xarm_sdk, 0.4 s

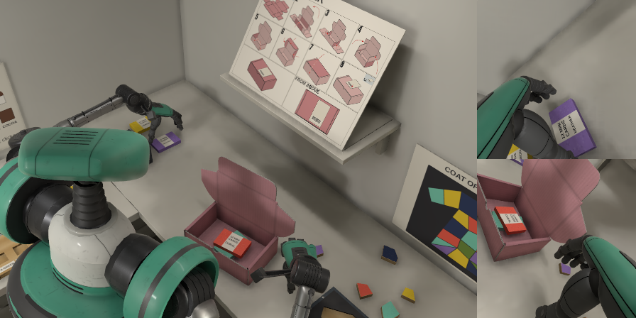R 349 -289 931, 14 10 -98, 78 60 18, 78, tips 15 0 124, 21 93 125, 4 93 125, -13 94 121, -27 92 108. L 638 362 850, 0 0 -100, -96 28 -1, 96, tips 15 12 123, 21 -105 124, 4 -106 125, -12 -106 122, -28 -105 102. Base. Camera -324 -610 1972, 60 42 -68, 58 -82 0
right.set_servo_cartesian([349.0, -289.5, 931.3, 169.9, 0.2, 127.6])
right.set_gripper_position(694)
right.move_thumb(15.1, 0.0, 124.4)
right.move_index(21.2, 93.4, 125.5)
right.move_middle(3.7, 93.3, 125.4)
right.move_ring(-12.9, 93.8, 121.4)
right.move_little(-27.1, 92.5, 107.9)
left.set_servo_cartesian([637.5, 362.2, 849.5, -179.7, -0.1, -106.3])
left.set_gripper_position(850)
left.move_thumb(15.2, 12.2, 122.8)
left.move_index(21.0, -105.5, 124.1)
left.move_middle(3.9, -106.3, 125.4)
left.move_ring(-12.5, -106.4, 121.8)
left.move_little(-27.7, -104.8, 101.8)
base.move(0.0, 0.0, 0.0)

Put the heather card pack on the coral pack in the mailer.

right.set_servo_cartesian([349.2, -289.4, 931.4, 169.9, 0.2, 127.6])
right.set_gripper_position(697)
right.move_thumb(15.3, 0.1, 124.4)
right.move_index(21.2, 92.6, 125.4)
right.move_middle(3.7, 93.9, 125.3)
right.move_ring(-12.9, 93.9, 121.4)
right.move_little(-27.7, 95.7, 107.1)
left.set_servo_cartesian([632.8, 362.7, 820.0, -179.7, -0.1, -106.3])
left.move_thumb(15.2, 12.3, 122.8)
left.move_index(21.0, -104.8, 124.3)
left.move_middle(3.9, -106.1, 125.3)
left.move_ring(-12.4, -105.9, 121.8)
left.move_little(-27.9, -105.4, 101.9)
base.move(0.0, 0.1, 0.0)
